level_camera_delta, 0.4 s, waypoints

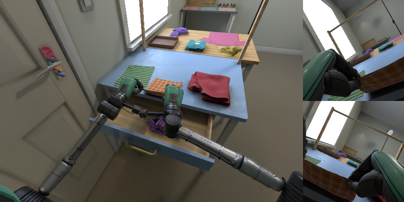R 56 410 474, -3 64 77, 22 -74 63, 0, tips 14 38 125, 17 51 126, 4 49 126, -13 47 122, -28 49 109. L -70 412 524, 36 66 66, -16 74 -65, 0, tips 15 -38 125, 21 -51 126, 5 -48 126, -13 -47 122, -27 -49 109. Base. Head 14 36. Camera 1276, -3 69 72, 100 4 0

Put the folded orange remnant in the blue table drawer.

R484363462505501499500t504524491i502485494m501492496r500501500l500500500 L485362463505500497500t502477490i498514494m500507496r500500500l500500501 B500500500
